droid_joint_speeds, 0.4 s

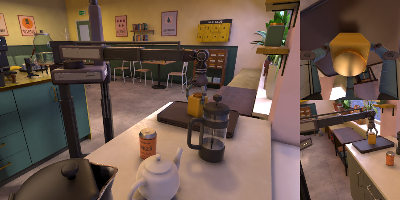R joints -62 233 233 0 -90 -121, 477 798 127, 0 0 -100, -100 -4 0, 87, tips 0 -56 146, 48 28 147, -38 23 146. Torso joints 839. Camera 1428 404 464, -94 11 -33, 12 99 -1

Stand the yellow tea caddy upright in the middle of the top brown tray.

[0.00, -0.001, -0.001, -0.01, 0.01, 0.00, 0.28, 0.000, -0.022, 0.000, 0.019, 0.011, 0.000, -0.032, 0.014, 0.000, -0.002]
